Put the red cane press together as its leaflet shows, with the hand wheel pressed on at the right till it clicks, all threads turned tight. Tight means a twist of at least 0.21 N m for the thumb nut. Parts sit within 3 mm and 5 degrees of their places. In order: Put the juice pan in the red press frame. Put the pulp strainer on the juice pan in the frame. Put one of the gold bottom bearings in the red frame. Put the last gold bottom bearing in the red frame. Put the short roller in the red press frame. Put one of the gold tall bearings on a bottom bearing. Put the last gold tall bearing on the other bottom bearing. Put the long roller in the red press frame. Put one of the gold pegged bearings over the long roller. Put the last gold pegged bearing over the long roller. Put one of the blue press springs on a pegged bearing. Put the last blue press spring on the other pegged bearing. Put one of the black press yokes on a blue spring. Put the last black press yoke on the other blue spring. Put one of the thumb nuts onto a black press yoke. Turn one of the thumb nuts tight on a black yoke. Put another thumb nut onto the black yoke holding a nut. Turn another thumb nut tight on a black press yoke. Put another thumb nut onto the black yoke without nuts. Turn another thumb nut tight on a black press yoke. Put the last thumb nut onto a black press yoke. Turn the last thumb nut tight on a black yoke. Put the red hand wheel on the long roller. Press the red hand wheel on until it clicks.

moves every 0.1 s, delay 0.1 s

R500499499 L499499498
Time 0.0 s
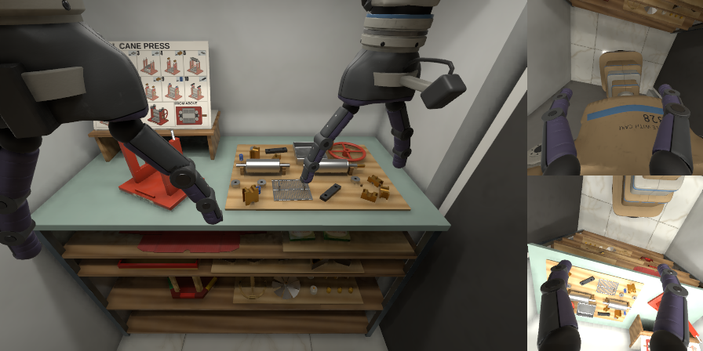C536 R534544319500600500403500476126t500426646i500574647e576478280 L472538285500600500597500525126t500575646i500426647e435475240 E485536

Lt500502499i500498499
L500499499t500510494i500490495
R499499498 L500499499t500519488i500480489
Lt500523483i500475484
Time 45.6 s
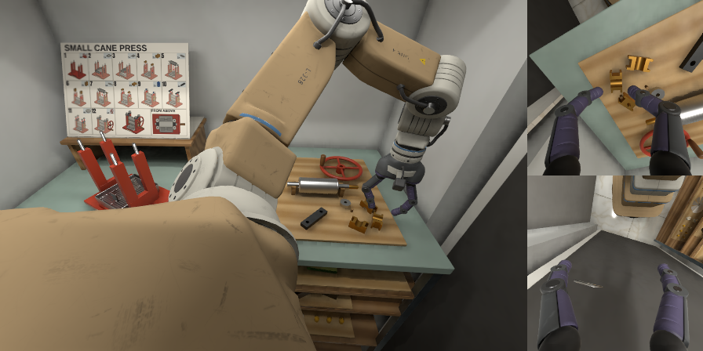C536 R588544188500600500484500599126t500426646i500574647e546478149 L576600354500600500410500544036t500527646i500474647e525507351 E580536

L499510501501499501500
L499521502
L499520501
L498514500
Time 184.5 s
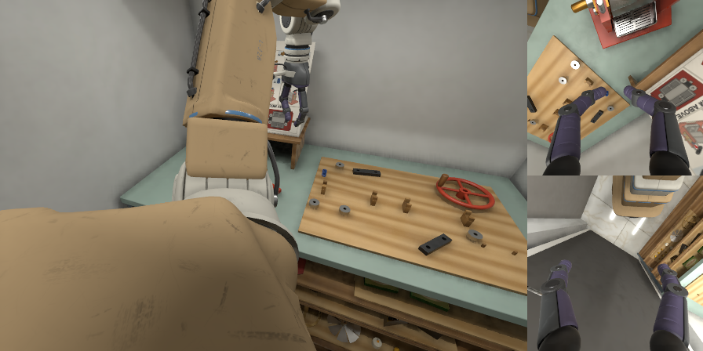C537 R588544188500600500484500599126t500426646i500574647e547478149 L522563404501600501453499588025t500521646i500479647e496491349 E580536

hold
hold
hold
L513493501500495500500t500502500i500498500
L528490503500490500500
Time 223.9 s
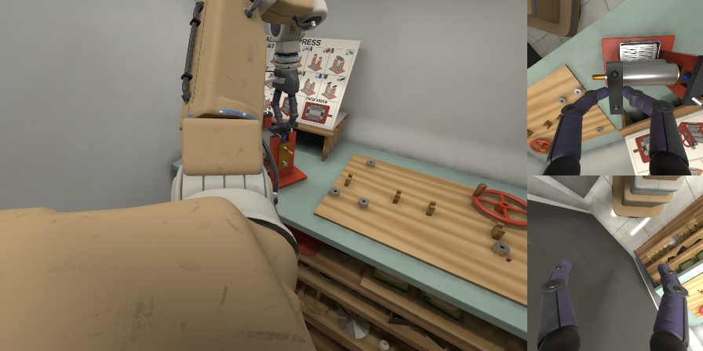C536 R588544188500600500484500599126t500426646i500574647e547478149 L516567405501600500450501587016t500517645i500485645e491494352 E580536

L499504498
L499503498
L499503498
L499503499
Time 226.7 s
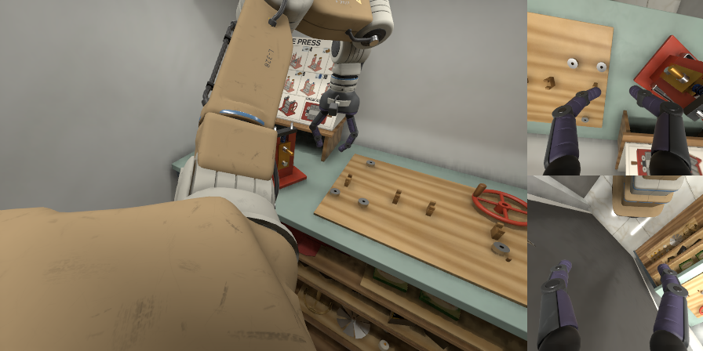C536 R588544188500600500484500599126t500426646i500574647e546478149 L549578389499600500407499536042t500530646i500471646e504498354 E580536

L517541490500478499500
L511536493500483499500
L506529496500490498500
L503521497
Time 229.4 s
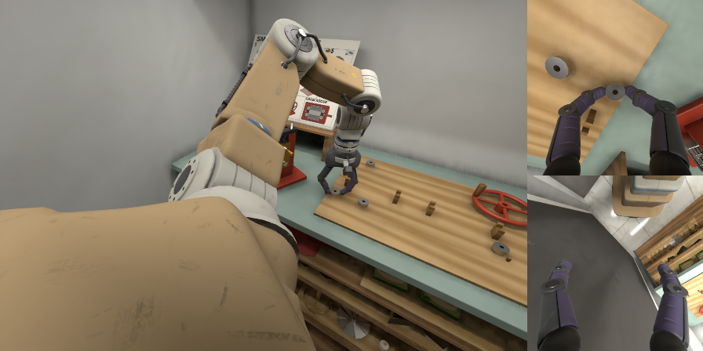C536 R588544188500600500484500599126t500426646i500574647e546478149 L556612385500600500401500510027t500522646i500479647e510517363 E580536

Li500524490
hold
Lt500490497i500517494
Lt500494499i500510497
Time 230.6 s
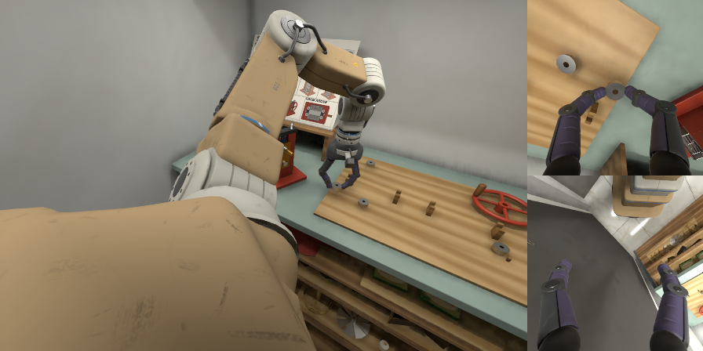C536 R588544188500600500484500599126t500426646i500574647e546478149 L556606385501600500401501510025t500521646i500480646e509515362 E580536

L497474499i500512496
L497481499i500511497
L497488500
hold
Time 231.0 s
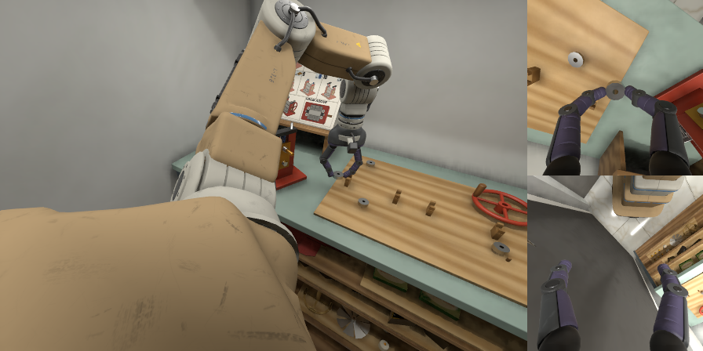C536 R588544188500600500484500599126t500426646i500574647e546478149 L556596385501600500401501510025t500521646i500480646e508510361 E580536

Lt500493498
hold
B500501499
B499506489
B499517472
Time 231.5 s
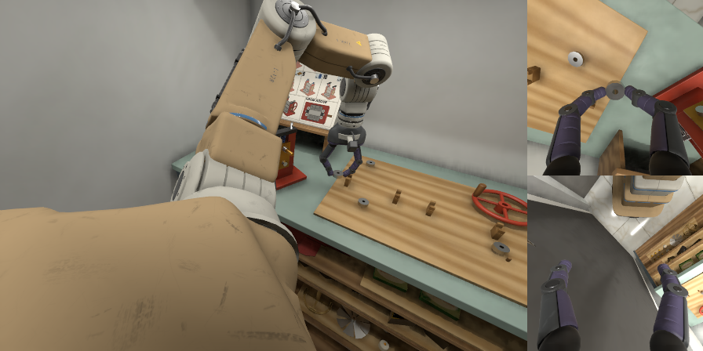C536 R588544188500600500484500599126t500426646i500574647e546478149 L555595385500600500401500510025t500521646i500480647e508509360 E580536

B498527456
B498533446
B498535443
B498530450
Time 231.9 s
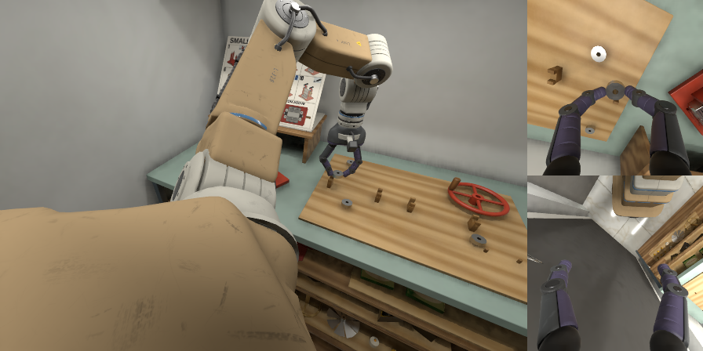C536 R588544188500600500484500599126t500426646i500574647e546478149 L555595386500600500401500510025t500521646i500480647e508509361 E580536

B498522463
B499511480
hold
hold
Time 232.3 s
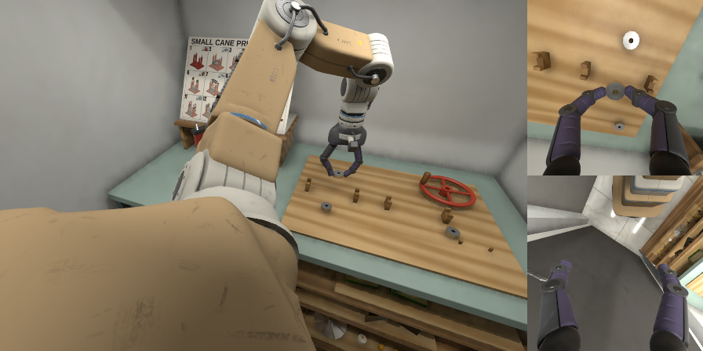C537 R588544188500600500484500599126t500426646i500574647e547478147 L555595385500600500401500510025t500521646i500480647e508509359 E580536

hold
hold
hold
hold
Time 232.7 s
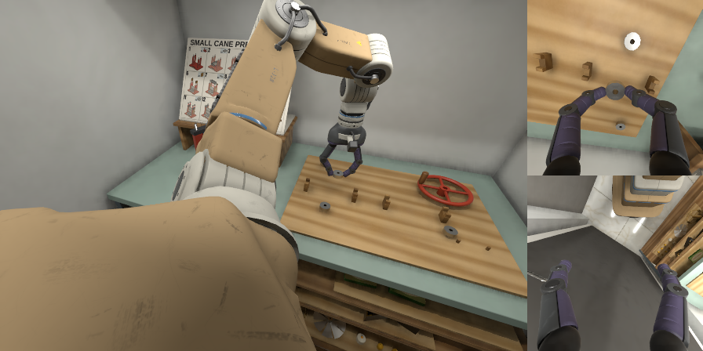C536 R588544188500600500484500599126t500426646i500574647e546478149 L555595385500600500401500510025t500521646i500480647e508509360 E580536

hold
L494488498501493500500
L487478499501486500500e490490497
L476473503500479500500e483483494
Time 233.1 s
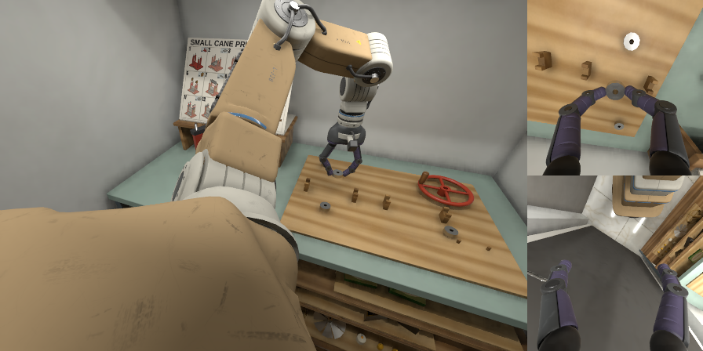C536 R588544188500600500484500599126t500426646i500574647e546478149 L555595385500600500400500509025t500521646i500480647e507508360 E580536

L467472508500473500500t500492498i500512496e479480492
L463471511500470500500e478480490
L461471512500469500500t500490497i500515495e479482490
L461471512500470500500t500488496i500517493e482483489
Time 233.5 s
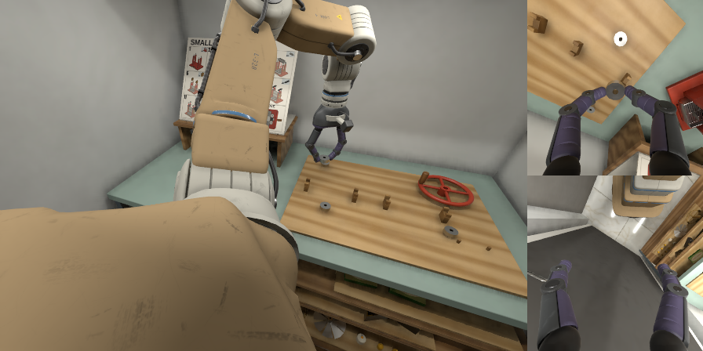C536 R588544188500600500484500599126t500426646i500574647e546478149 L544584388501600501403501474025t500521646i500480647e496501357 E580536

L461472512500470501500t500487495i500520492e485485489
L461472512501470501500t500485494i500522491e489486488
L461472512501469501500t500484494i500523490e491487488
L461473512500470501500e496488488
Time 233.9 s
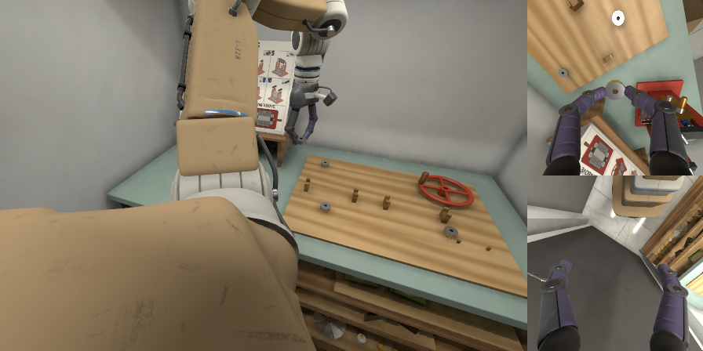C536 R588544188500600500484500599126t500426646i500574647e547478149 L527572394501600501425501434024t500521646i500481646e487494352 E580536

L460473512500470501500e499489489
L460475513501470501500t500486495i500521492e502490490
R499499499 L458477513501469500500t500485494i500523490e505493495
L457479514500469500500t500487495i500520492e508498498
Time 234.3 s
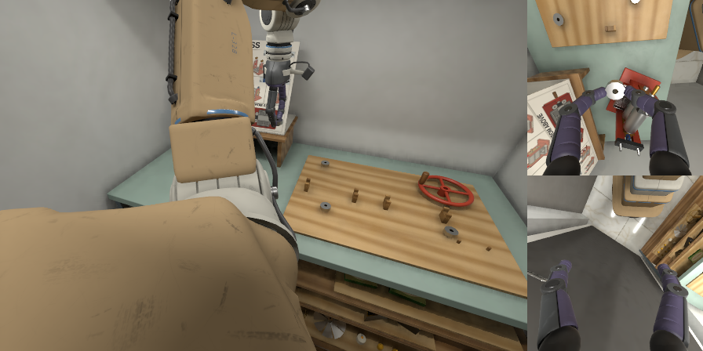C536 R588544188500600500484500599126t500426646i500574647e547478149 L509560401500600501467501406023t500521646i500481646e485489348 E580536

L456482514500470501500t500485494i500522491e510502502
L455486514501470501500i500523490e510507508
L456491514501470501500e509514514
L455494515500470501500e508519519
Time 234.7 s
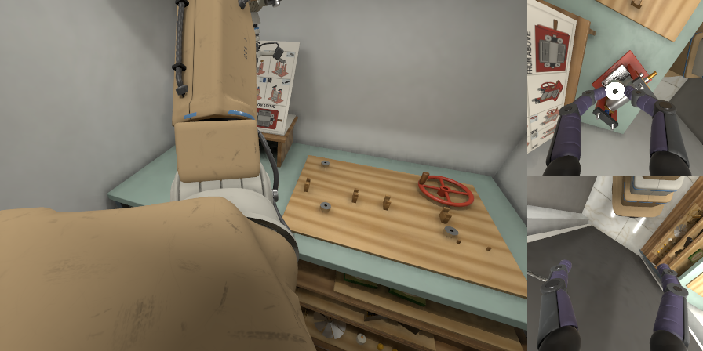C536 R588544188500600500484500599126t500426646i500574647e547478149 L492553407500600501507501400023t500520646i500481646e488490348 E580536

L454497515500470501500e504525522
L458499513500473501500e498527521
L465502511500478501500e493525518
L475506507501484501500e491520513
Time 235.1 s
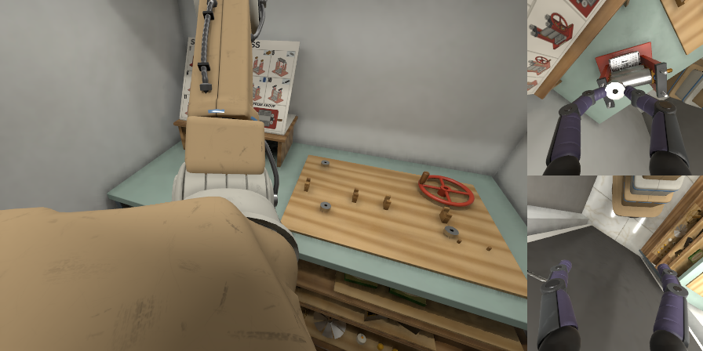C537 R588544188500600500484500599126t500426646i500574647e547478149 L471551414499600500555501416023t500520646i500481646e488499357 E580536

L484509503501490501500e493514508
L492506501501495500500
L497501500500498500500
Lt500490496i500516494
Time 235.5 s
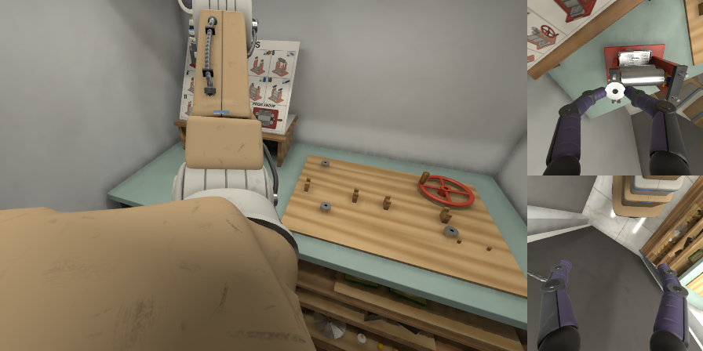C537 R589544188500600500484500599126t500426646i500574647e547478149 L463555417499600501568501427023t500520646i500481646e485505360 E580536

Lt500494498i500510497
L499499498
L499505498
L498511499
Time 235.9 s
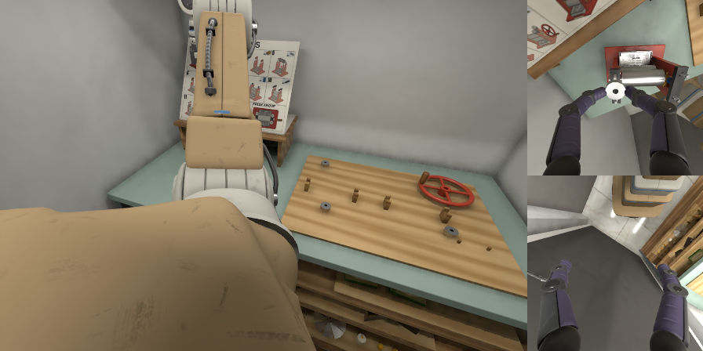C537 R588544188500600500484500599126t500426646i500574647e547478149 L463555417498600500569501427024t500521646i500481646e485506361 E580536

L498511499501500499500
L499507499
L500506498500500500500
L500505498
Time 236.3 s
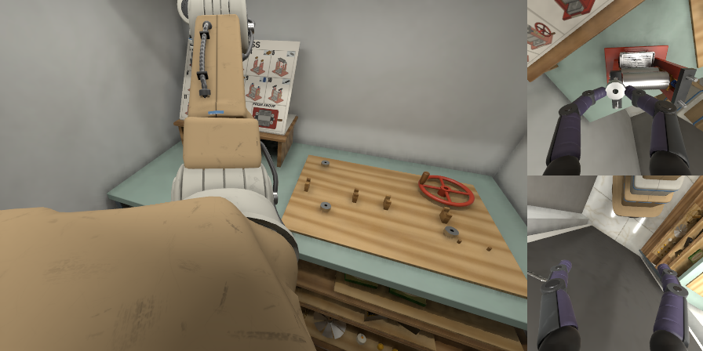C537 R588544188500600500484500599126t500426646i500574647e547478149 L463559417499600501569501427024t500522646i500480646e484507361 E580536

L499503498
L499502498
hold
hold
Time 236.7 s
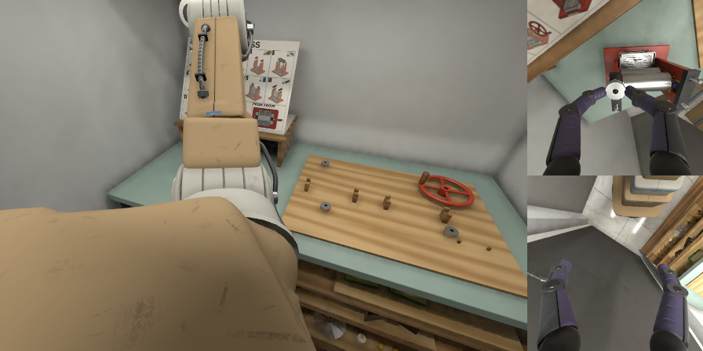C537 R588544188500600500484500599126t500426646i500574647e547478149 L463562417499600501569501427024t500522646i500480646e484507361 E580536

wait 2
L499499499500500499500
L499501499
hold
L499501499
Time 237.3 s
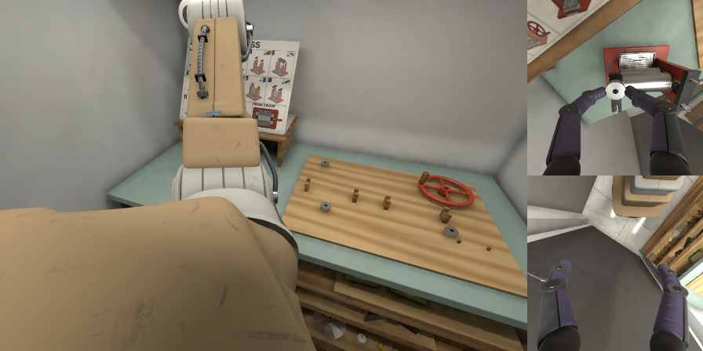C536 R588544188500600500484500599126t500426646i500574647e547478149 L463563417500600500569500427024t500522646i500480646e483508362 E580536

hold
L499501498
L499501498
L499501498
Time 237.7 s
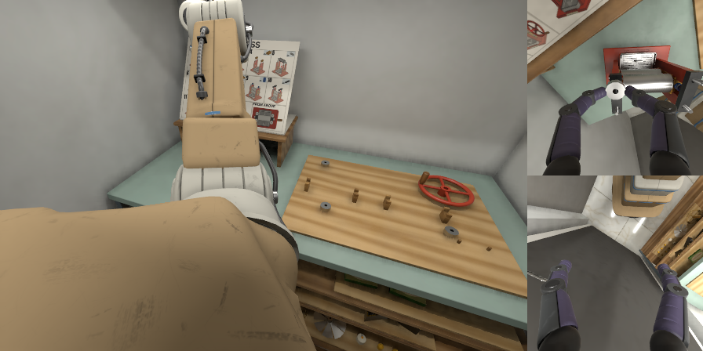C537 R588544188500600500484500599126t500426646i500574647e547478149 L463564417500600501569501427024t500522646i500480646e483508362 E580536

L499502498
L499503498
L500503499
L500503499
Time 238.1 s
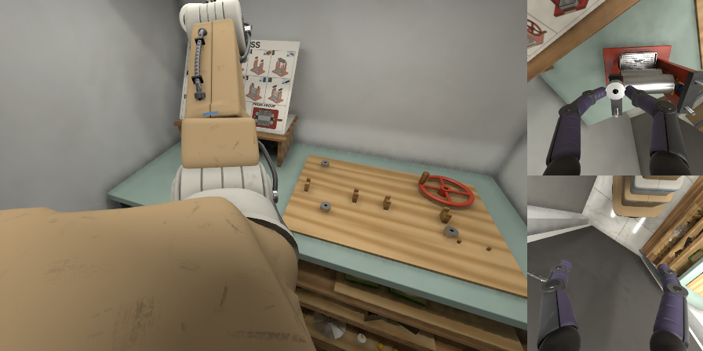C537 R588544188500600500484500599126t500426646i500574647e547478149 L463565417500600501569501427024t500522646i500480646e483509362 E580536

L499503498
L499501498
L499500498
Lt500491497i500513495
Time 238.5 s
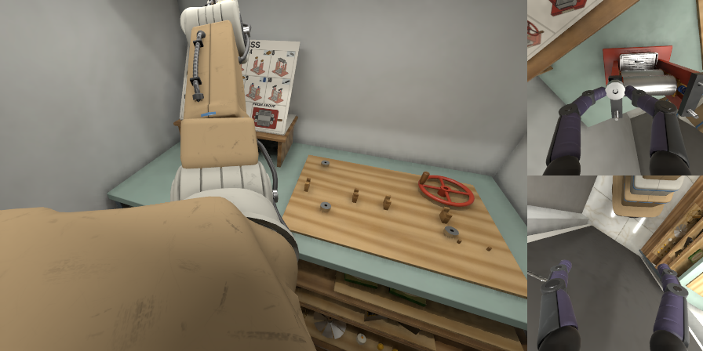C536 R588544188500600500484500599126t500426646i500574647e547478149 L463567417500600501569501427024t500521646i500480646e482510362 E580536

L499498499t500489497i500515495
Lt500488496i500518493
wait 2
Li500517494
hold
Li500516494
L499499499500512500500t500494498i500508497
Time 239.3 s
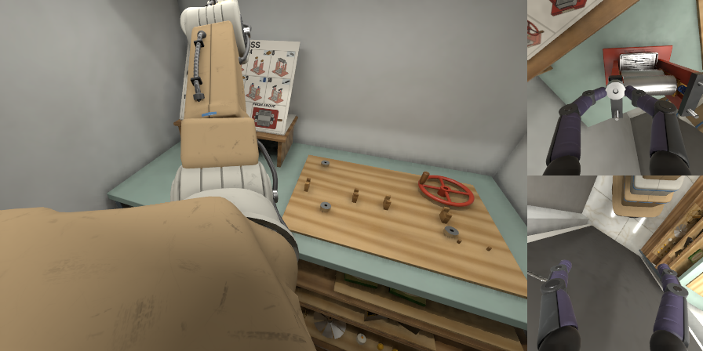C536 R588544188500600500484500599126t500426646i500574647e547478149 L463567417500600500569500427023t500521646i500481646e482510363 E580536

L499499499500531500500i500508498
L499499499500546500500i500507498
L499499500500553500500i500508497
L500499500500556500500t500493498i500510497
